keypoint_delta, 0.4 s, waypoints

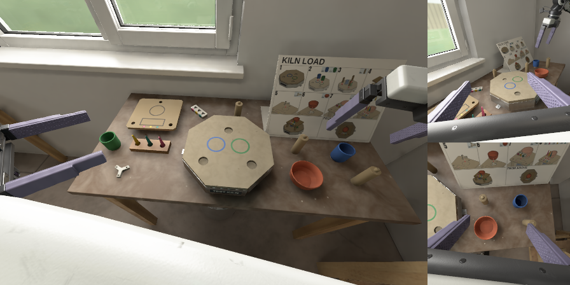R 356 286 251, 9 95 29, 95 0 -30, 128. L -252 247 204, 78 18 59, 61 -3 -79, 128. Base. Camera 523, 0 80 60, 100 0 0

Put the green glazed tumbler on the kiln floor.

R500500500501501501500500498 L496524527488500516513499484 B500500500
